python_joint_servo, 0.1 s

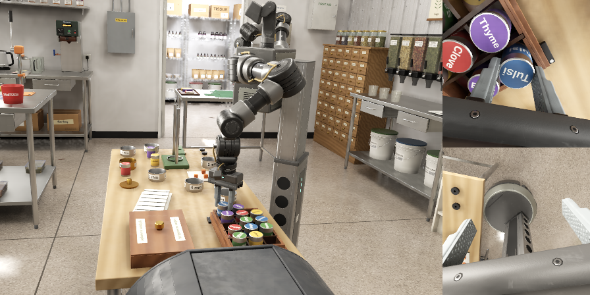R joints 164 55 -147 144 -68 30 -167, 319 -380 383, 0 0 -100, -48 -88 0, 110. L joints 85 138 -126 107 -51 -7 -43, -50 636 74, 0 0 -100, 99 -14 0, 40. Torso joints 817. Base. Camera -540 1820 625, 38 -89 -26, -91 -41 6
right.servo_j([2.868, 0.955, -2.562, 2.506, -1.185, 0.520, -2.909])
right.gripper.move(0.110)
left.servo_j([1.480, 2.413, -2.201, 1.873, -0.886, -0.126, -0.747])
left.gripper.move(0.040)
torso.move(0.817)
base.move(0.000, 0.000, 0.000)

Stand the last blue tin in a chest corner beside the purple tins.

right.servo_j([2.868, 0.956, -2.563, 2.506, -1.186, 0.519, -2.909])
left.servo_j([1.505, 2.406, -2.236, 1.854, -0.870, -0.138, -0.759])
left.gripper.move(0.033)
